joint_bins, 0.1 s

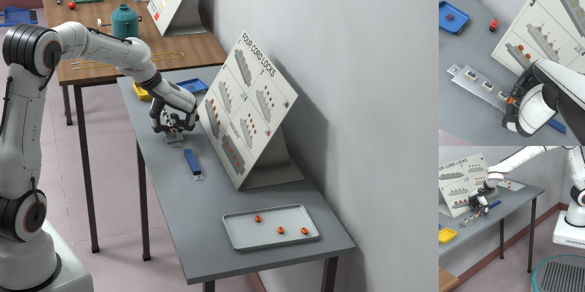R joints -29 16 104 -49 50 58, 618 231 12, -8 2 -100, 94 -33 -9, 8, tips 24 46 155, 25 88 157, 9 61 105, -14 56 94, -31 56 84. Torso joints 342. Base. Camera -268 -1226 1077, 49 68 -55, 82 -58 1

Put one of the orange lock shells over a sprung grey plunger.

128 128 128 128 128 128 5 128 132 128 128 124 128 128 128 128 128 128 128 128 128 128 128 128 128 128
